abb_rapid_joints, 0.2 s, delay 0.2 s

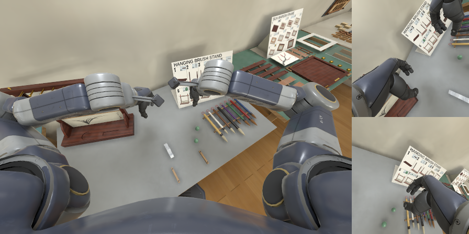R joints 32 83 -75 118 53 -100 76, 442 -79 281, -1 0 -100, 100 0 -1, 28, tips 15 25 125, 24 68 126, 6 68 126, -10 40 66, -22 39 60. L joints 46 86 -75 131 61 -93 71, 389 116 285, 0 0 -100, -99 15 0, 47, tips 15 -16 124, 24 -78 125, 6 -78 125, -10 -40 66, -22 -39 59. Torso joints 567. Base. Head 0 57. Camera 103 0 675, 54 0 -84, 0 -100 0
T_ROB_R: MoveAbsJ [32.1,83.0,-75.4,117.8,53.4,-99.8,76.3], vmax, fine, tool0;
T_ROB_R: g_MoveTo 27.8;
T_ROB_R: Set_thumb [15.1,25.4,124.7];
T_ROB_R: Set_index [23.6,68.3,125.6];
T_ROB_R: Set_middle [5.9,68.1,125.6];
T_ROB_R: Set_ring [-10.1,40.4,65.7];
T_ROB_R: Set_little [-21.6,38.7,59.7];
T_ROB_L: MoveAbsJ [46.3,86.1,-74.5,131.3,61.3,-93.4,70.7], vmax, fine, tool0;
T_ROB_L: g_MoveTo 46.8;
T_ROB_L: Set_thumb [14.6,-16.0,124.5];
T_ROB_L: Set_index [23.8,-77.8,125.3];
T_ROB_L: Set_middle [6.1,-77.9,125.4];
T_ROB_L: Set_ring [-9.9,-40.4,65.7];
T_ROB_L: Set_little [-21.5,-38.9,59.4];
Set_torso [567.3];
Set_base [0.0,0.0,0.0];
Set_head [0.0,57.4];

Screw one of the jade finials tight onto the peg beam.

T_ROB_R: MoveAbsJ [32.1,82.9,-75.4,117.9,53.3,-99.7,76.3], vmax, fine, tool0;
T_ROB_R: Set_thumb [15.2,25.3,124.7];
T_ROB_R: Set_index [23.6,68.0,125.8];
T_ROB_R: Set_middle [5.9,68.2,125.6];
T_ROB_R: Set_ring [-10.2,40.4,65.6];
T_ROB_R: Set_little [-21.3,38.8,59.8];
T_ROB_L: MoveAbsJ [27.7,80.2,-90.8,127.0,44.3,-94.1,86.8], vmax, fine, tool0;
T_ROB_L: g_MoveTo 46.9;
T_ROB_L: Set_thumb [14.7,-15.9,124.5];
T_ROB_L: Set_index [23.8,-77.9,125.4];
T_ROB_L: Set_middle [6.1,-78.0,125.4];
T_ROB_L: Set_ring [-10.0,-40.2,66.2];
T_ROB_L: Set_little [-21.5,-38.9,59.6];
Set_head [0.0,57.2];
